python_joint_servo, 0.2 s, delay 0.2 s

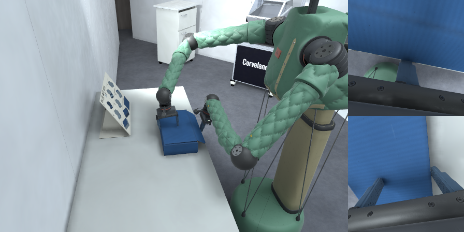R joints 74 35 -102 96 81 -74 -27, 729 -116 85, -12 0 -99, 99 0 -12, 101. L joints 47 19 -90 112 31 -93 91, 523 -117 32, 26 0 -97, 0 -100 0, 0. Torso joints 852. Base. Camera 884 1196 1013, -12 -83 -55, -99 14 0
right.servo_j([1.298, 0.614, -1.777, 1.675, 1.409, -1.289, -0.477])
right.gripper.move(0.101)
left.servo_j([0.816, 0.334, -1.566, 1.958, 0.547, -1.621, 1.596])
left.gripper.move(0.000)
torso.move(0.852)
base.move(0.000, 0.000, 0.000)

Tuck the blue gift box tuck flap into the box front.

right.servo_j([1.297, 0.615, -1.776, 1.677, 1.413, -1.290, -0.477])
left.servo_j([0.816, 0.334, -1.564, 1.957, 0.546, -1.620, 1.595])
